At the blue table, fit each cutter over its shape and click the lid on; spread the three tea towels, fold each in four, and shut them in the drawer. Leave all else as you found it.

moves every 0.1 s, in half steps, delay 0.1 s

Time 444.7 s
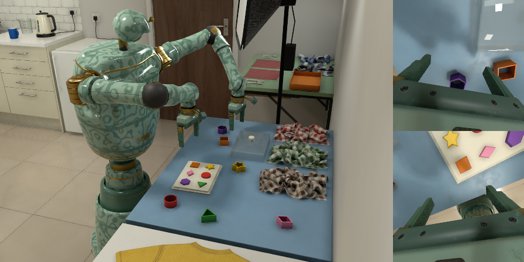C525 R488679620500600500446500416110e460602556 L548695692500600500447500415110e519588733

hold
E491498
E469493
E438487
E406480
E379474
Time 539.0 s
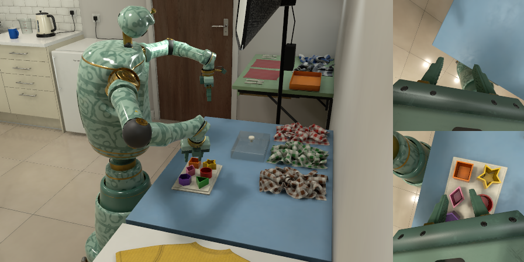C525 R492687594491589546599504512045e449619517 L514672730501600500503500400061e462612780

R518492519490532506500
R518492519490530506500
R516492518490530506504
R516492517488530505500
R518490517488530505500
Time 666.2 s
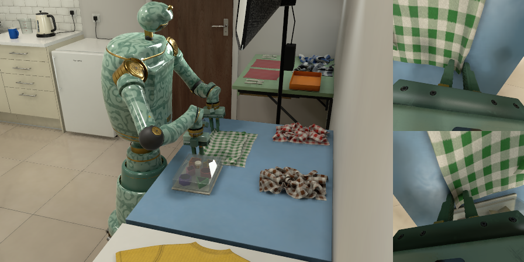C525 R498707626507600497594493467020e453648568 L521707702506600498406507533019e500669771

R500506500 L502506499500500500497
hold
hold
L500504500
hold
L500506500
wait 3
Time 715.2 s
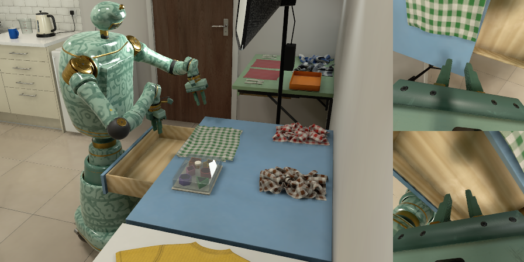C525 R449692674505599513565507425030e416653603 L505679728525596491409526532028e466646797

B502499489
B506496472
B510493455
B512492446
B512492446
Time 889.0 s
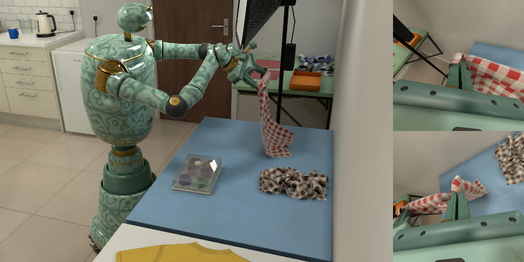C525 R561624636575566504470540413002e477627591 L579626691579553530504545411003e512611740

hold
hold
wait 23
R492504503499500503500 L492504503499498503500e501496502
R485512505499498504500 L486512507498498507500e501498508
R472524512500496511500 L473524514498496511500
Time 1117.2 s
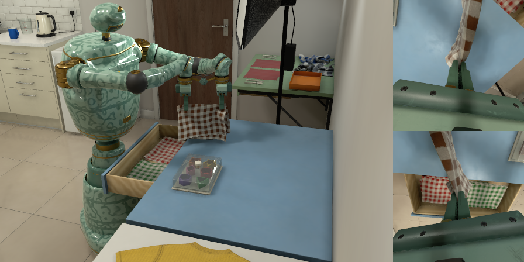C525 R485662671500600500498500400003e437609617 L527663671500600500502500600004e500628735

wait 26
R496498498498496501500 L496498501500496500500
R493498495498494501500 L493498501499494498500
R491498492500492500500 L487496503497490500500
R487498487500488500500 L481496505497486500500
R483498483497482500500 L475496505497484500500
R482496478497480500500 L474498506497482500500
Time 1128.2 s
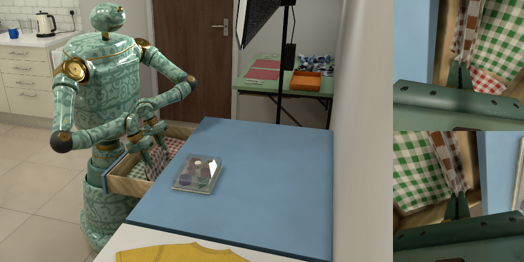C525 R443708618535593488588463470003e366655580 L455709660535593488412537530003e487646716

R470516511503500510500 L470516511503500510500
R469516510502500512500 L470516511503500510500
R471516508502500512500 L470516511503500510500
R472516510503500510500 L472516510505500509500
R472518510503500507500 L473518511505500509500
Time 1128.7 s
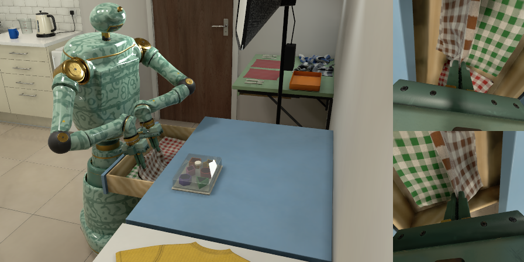C525 R435712621526596491591473469003e364656581 L447713663526596491409527531003e485649716

R474520509503500507500 L473520511502500509500
R474520509502500509500 L475520510501500507500
R474520509501500507500 L476522509502500506500
R475520507502500506500 L474522509503500507500
R475520507502500506500 L474520509503500507500
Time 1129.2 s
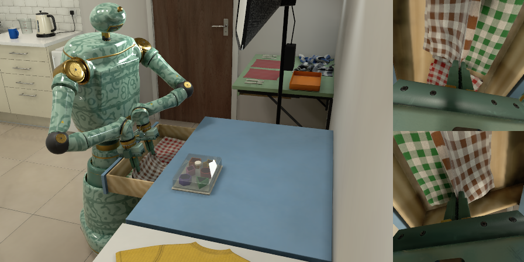C525 R427718623519598493593480468003e361657582 L440719665519598494407520532003e482654717

R474520509502500509500 L474518509502500506500
R472520510502500509500 L474518509503500507500
R472518510502500509500 L473518511502500509500
R475514507503500507500 L476514509502500509500
R481510505502500506500 L481510508502500506500
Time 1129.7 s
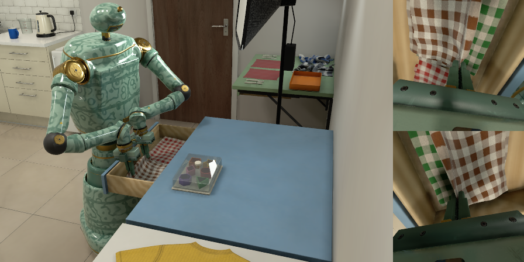C525 R420724626512599495594487468003e358658583 L433725667512599496406513532003e479658718

R487506503501500504500 L487506506503500503500
R493504503 L493504503
L497502503501500502500
hold
hold
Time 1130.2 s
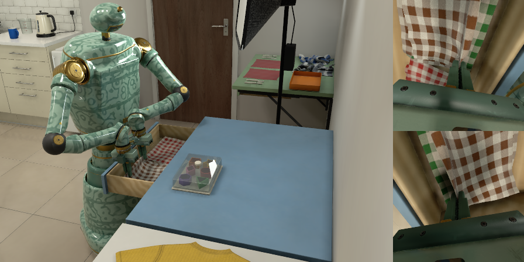C525 R417726627509600497594491468003e357658583 L430726669509600498406509533003e477659718

R496500501501500502510 L498500501498500501510
R491500502501500502512 L494500502498500501512
R490498503501500502500 L491498502500500503500
R490498503501500504505 L490498503501500504505
R490494503501500504500 L488494504501500504500
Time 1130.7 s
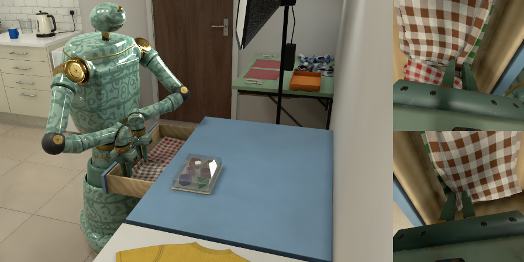C525 R416726627508600498594492468015e357658583 L429726669508600497406508533015e477659718

R491490505501500504500 L490490503501500504500
R491484505502500506500 L493484503502500506500
R493476503503500507500 L493476503503500507500
R496468501502500509500 L494468502503500507500
R496462501503500510500 L497462503503500510500
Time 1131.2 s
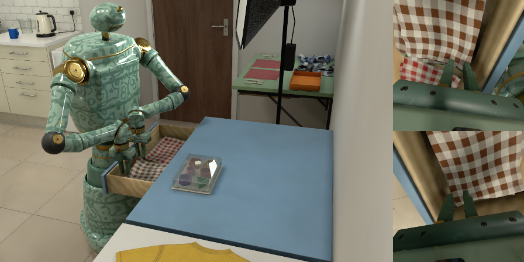C525 R413722628503600500594497467020e357657582 L426723670502600499405502533020e478658718

R498456501503500510500 L498456501503500510500
R502452499505500509496 L504452502502500509500
R501456492509500508500 L517452515499500508500
R497460484518500509494 L531452526496500511504
R494468477523498507500 L543456540494500512500
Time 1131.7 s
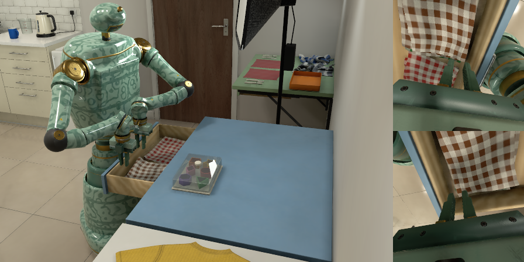C525 R413710627494600505594507467016e361651578 L427711671493600500406494532020e484652720

R491478474525498505497 L550462552493502513504e538480601
R489484473526498507500 L554470560490502513500
R488488476525498505495 L555478561490500510500
R491494482521498504500 L547484552492500509500
R493498488516498500500 L534490539493502508500
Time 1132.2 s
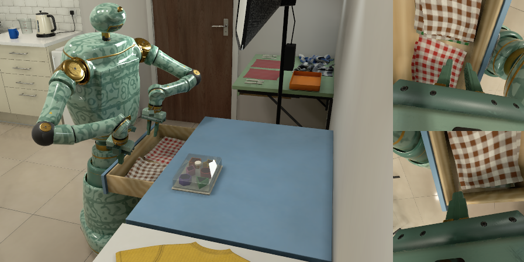C525 R411704620488595527594519472000e353642573 L441701685482598492407485534026e494645747

R497500493510500500500 L519496523
R500500497503500500500
hold
hold
R497498505
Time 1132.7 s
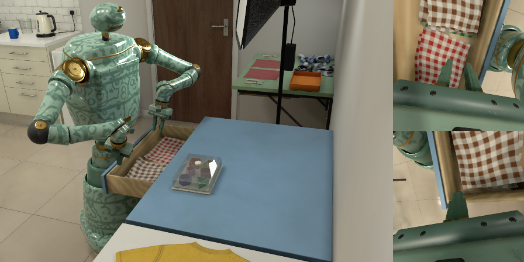C525 R410704618488593535594522475000e351641572 L446700690478597489408483535026e494643759

R493500511502502499500
R487500519502504499500
R482500525502504499500
R480500532504504499500
R478500536506506498500
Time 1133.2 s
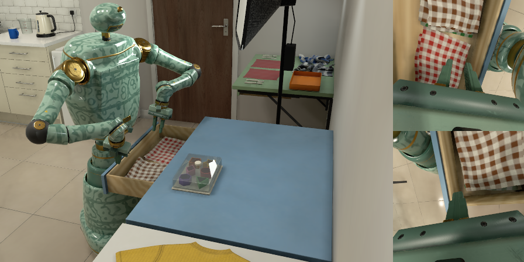C525 R407704622489593536594521473000e349641573 L446700690478597490408483535026e494643758

R475500539506506498500
R475500539503506497500
R477502539503506497500
R479502538506504498500
R480504539505502496500
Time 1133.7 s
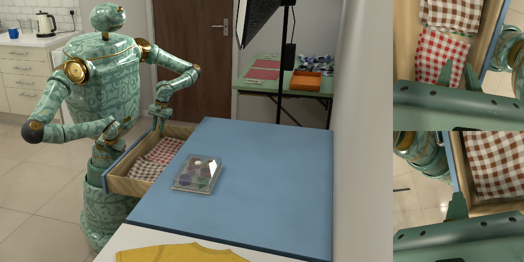C525 R401705632493591540593520468000e344641574 L446700690478597489408483535026e494643758

R483508539
R484510541502502499500
R484510541502502496500
R485508538502500496500
R485510538502500496500
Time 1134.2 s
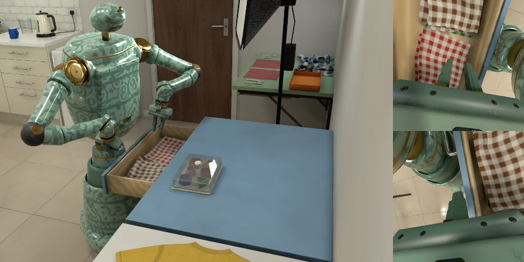C525 R397707643497590542593519467000e342645577 L446700690478597490408483535026e494643758

R491516536500500497500
R498524532496500498500
R504530527493500498500
R507532525493498498500
R509530524492498499500
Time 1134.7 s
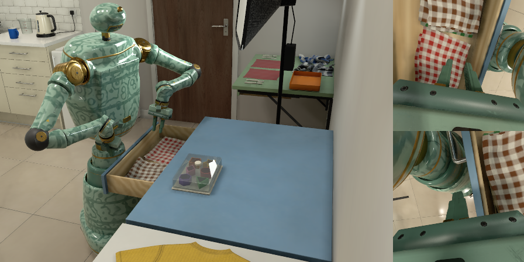C525 R395713653499591541593516467000e343653582 L446700690478597490408483535026e494643758

R515528519492500496500
R525520508492500493500
R534510501491500489500
R542504494490500488500
R545502489490500488500
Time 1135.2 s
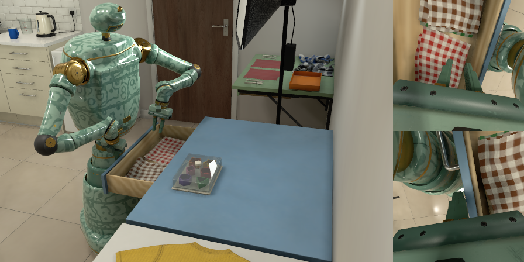C525 R401719657503594534594509467000e348662588 L446700690478597490408483535026e494643758

R558502486490500485500
R561502486490500485500
R560500488490500485500
R560500488490500485500
R562500488492500484500
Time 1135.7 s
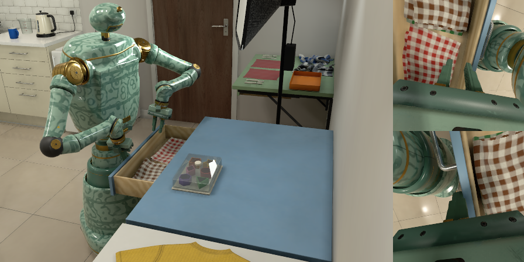C525 R411720653513596524594496467000e352664589 L446700690478597490408483535026e494643758

R564498490492500484500
R562498491491500482500
R561498492491500482500
R561496492493500482500
R561496492493500482500
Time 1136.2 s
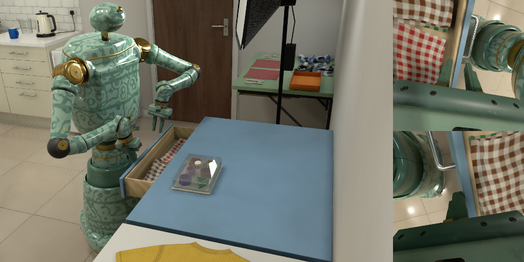C525 R424720649523596514593482467000e358667592 L446700690478597490408483535026e494643758

R562496494493500485500
R560494495496500488500
R560494495497500490500
R559494493497500490500
R559494493497498490500
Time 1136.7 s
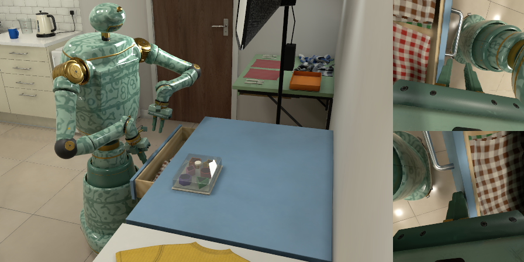C525 R436720645531595507591473468000e365669594 L446700690478597490408483535026e494643758

R560494495497498490500
R560494495495500491500
R559494496495500491500
R559492496497500490500
R559492496497498490500
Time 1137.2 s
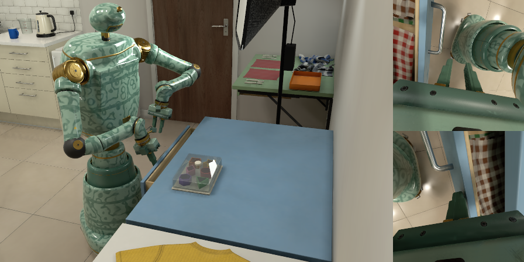C525 R447721641534594501589468468000e373670596 L446700690478597490408483535026e494643758

R560492495496498488500
R557492495496498488500
R550492498497498490500
R544492500498500491500
R534492504
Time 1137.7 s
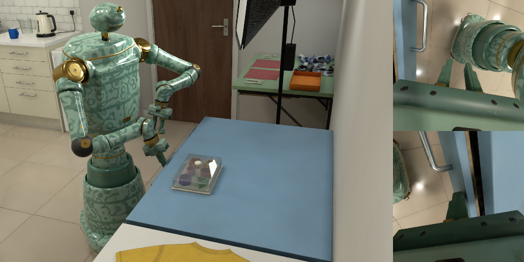C525 R460721637538592495587462469000e380670598 L446700690478597490408483535026e494643758

R527492504
hold
hold
hold
R516492507
R521492506
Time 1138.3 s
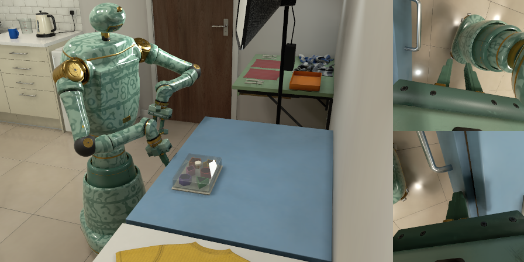C525 R463721637539592494587461469000e382669599 L446700690478597490408483535026e494643758

R523492507
R523492507
R523492507
R523492507
R523492507
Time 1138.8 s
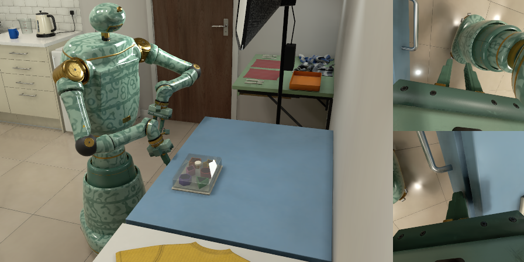C525 R465721636539592493587461469000e384669599 L446700690478597490408483535026e494643758

R523492507
R523492507
R523492507
R523492507
R523492507
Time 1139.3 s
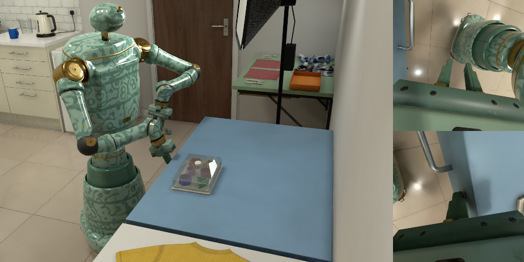C525 R467721635539592493587461469000e385669599 L446700690478597490408483535026e494643758

R525492505
R501500502500500500500
hold
hold
hold
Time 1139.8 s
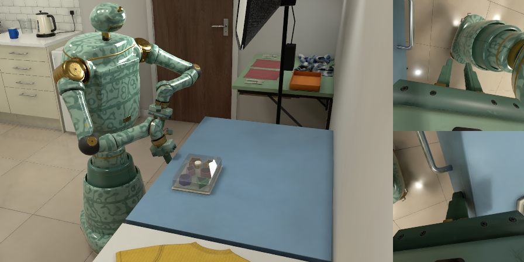C525 R467721635537593493587463468000e386669600 L446700690478597489408483535026e494643759

hold
hold
R496498501
R487494503500498497510 L500500500500500500507
R471488505502496496508
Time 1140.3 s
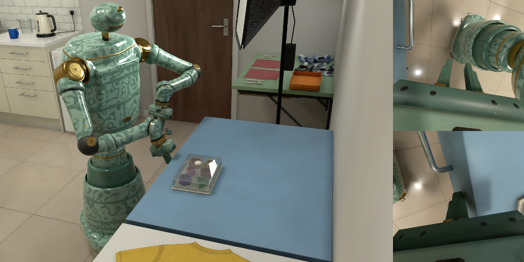C525 R467721635538592493587462469000e385669599 L446700690478597489408483535026e494643759

R458482506502496493507 L498498501500500500508
R446478497503498500500
R444470488503498507514 L500498500500500500507
R444468481504498512500 L500500500
R443466477504500515512 L500500500500500500506
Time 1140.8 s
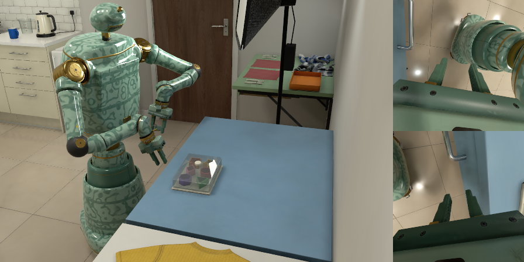C525 R454714634538592497588463470031e376667594 L446700690478597490408483535046e494642759

R445462473504500515500
R449462469504500515510 L500500500500500500507
R454462465503500516500
R456460461503500516509 L500498500500500500506
R457460460504500517500 L498498501
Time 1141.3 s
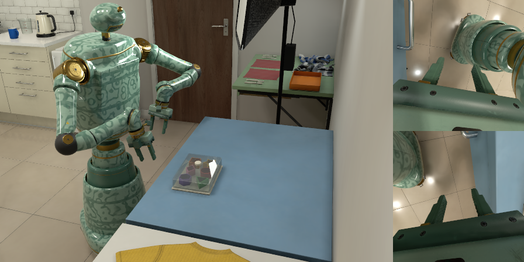C525 R441705627527596500592474469053e369660584 L446700690478597490408483535059e494643759

R460460460504500515506 L498498501500500500504
R465466467503500513500 L500500500
R473472473502500512500
R482482481501500507500
R488490489501500504500
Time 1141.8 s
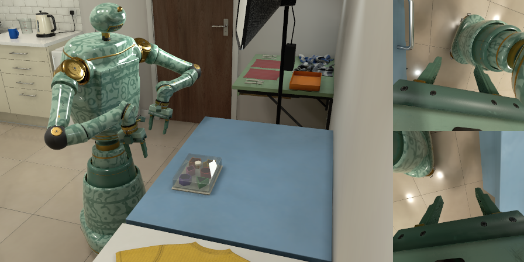C525 R431695617514599503594487468068e364649576 L446700690478597490408483535069e494642759

R493494495
R499496498501500502503
hold
hold
hold
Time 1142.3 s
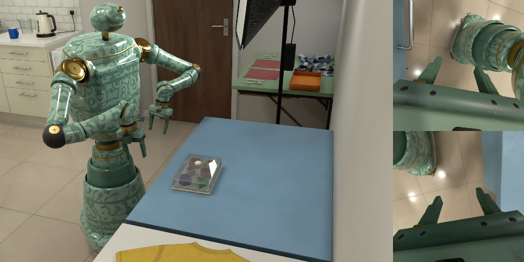C525 R430694616513599504594489468071e363647574 L446700690478597490408483535069e494643759

hold
hold
hold
hold
hold
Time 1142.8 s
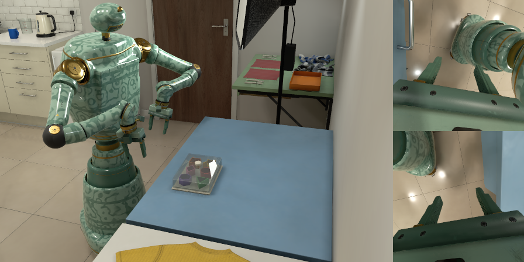C525 R430694616513599504594489468071e363647574 L446700690478597490408483535069e494642759

hold
hold
hold
hold
hold
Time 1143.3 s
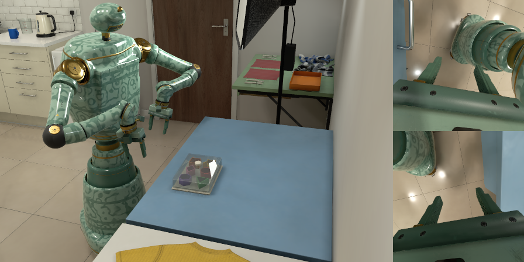C525 R430694616513599504594489468071e363647574 L446700690478597490408483535069e494642759

done
